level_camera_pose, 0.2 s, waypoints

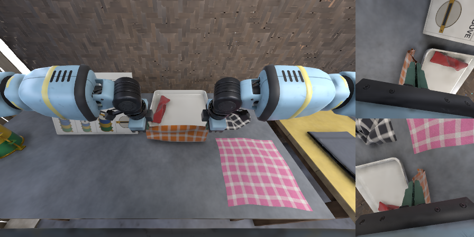R 131 383 327, 0 96 30, 0 30 -96, 2. L -133 382 326, 0 96 30, 0 -30 96, 2. Base. Head 0 46. Camera 1305, 0 72 70, 100 0 0
R533596332500596530500530404002 L467595332500596530500470596002 B500500500 E500500

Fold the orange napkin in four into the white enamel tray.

R533599329500594535500535406005 L467599328500594535500465594005
